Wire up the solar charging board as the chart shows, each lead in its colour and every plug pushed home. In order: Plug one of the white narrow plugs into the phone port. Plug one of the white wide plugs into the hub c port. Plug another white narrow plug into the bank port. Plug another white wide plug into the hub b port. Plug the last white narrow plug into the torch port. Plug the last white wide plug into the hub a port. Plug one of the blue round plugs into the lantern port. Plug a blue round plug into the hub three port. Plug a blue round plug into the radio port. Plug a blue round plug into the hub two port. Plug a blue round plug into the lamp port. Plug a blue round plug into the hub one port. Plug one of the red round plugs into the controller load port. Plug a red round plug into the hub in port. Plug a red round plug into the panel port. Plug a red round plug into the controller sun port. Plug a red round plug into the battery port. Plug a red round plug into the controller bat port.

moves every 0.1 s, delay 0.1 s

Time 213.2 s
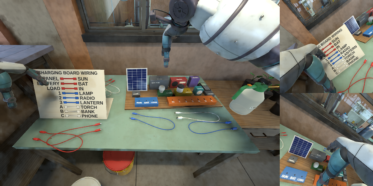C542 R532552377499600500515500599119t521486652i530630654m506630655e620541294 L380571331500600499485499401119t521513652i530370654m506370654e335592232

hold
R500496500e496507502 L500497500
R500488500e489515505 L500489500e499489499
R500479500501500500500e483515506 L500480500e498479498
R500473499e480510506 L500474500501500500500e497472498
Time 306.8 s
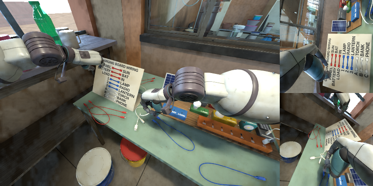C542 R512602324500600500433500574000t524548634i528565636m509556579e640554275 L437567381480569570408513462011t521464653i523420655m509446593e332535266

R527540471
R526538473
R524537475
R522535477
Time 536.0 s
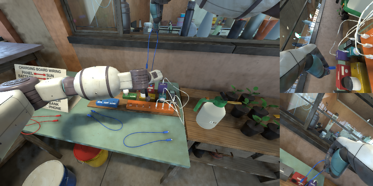C542 R517522391504596529515470594000t524548634i528564636m509555580e611507297 L517597389485570570413524458000t521455654i525437655m509446593e388566321

L499500496t500504499i498487502
Lt501508500i499490500m500500502
Lt501508500i498483500
L500500500t500506500
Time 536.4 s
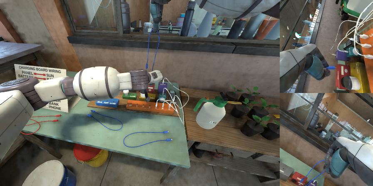C542 R517522391504596529515470594000t524548634i528564636m509555580e611507297 L517597388485569570413524458001t521460653i524430656m509446592e388566321

Lt500502500i499493500
hold
hold
hold
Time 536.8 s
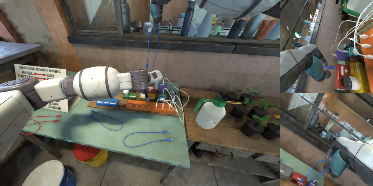C542 R518522391504596529515470594000t524548634i528564636m509555580e611507297 L517597388485570570413524458010t522463653i523420655m509446593e388566321

hold
hold
hold
hold
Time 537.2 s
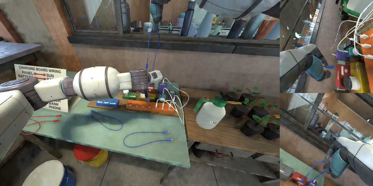C542 R517522391504596529515470594000t524548634i528564636m509555580e611507297 L517597388485570570413524458010t522463653i523421655m509446593e388566321

hold
hold
hold
hold
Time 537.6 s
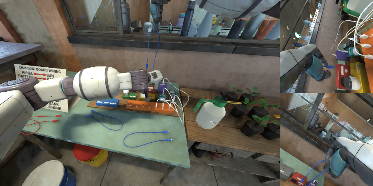C542 R517522391504596529515470594000t524548634i528564636m509555580e611507297 L517597388485570570413524458010t522463653i523421655m509446593e388566321

hold
hold
hold
L498501498
L496501496e495498498
